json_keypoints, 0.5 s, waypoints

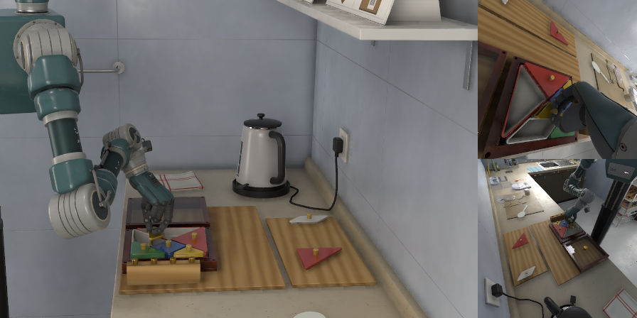R 295 -115 82, -13 4 -99, 74 -66 -13, 5, tips 15 36 124, 23 59 125, 6 53 126, -10 43 56, -22 42 51. Base. Camera -150 -1790 744, 35 90 -27, 93 -36 2
{"arm": {"points": [311.4, -119.5, 200.4, 286.1, -106.5, 83.2, 304.5, -122.7, 80.0], "thumb": [15.0, 35.9, 123.9], "index": [23.3, 58.6, 125.0], "middle": [5.9, 52.7, 125.6], "ring": [-10.3, 43.0, 55.8], "little": [-21.9, 41.6, 51.1]}, "base": [0.0, 0.0, 0.000]}

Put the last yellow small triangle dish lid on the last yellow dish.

{"arm": {"points": [314.5, -117.5, 189.4, 289.8, -108.5, 71.9, 304.4, -121.9, 69.5], "thumb": [15.8, 42.5, 121.9], "index": [22.2, 53.0, 123.1], "middle": [5.9, 51.6, 124.9], "ring": [-10.6, 42.4, 56.0], "little": [-21.5, 41.6, 51.3]}, "base": [0.1, 0.0, 0.000]}
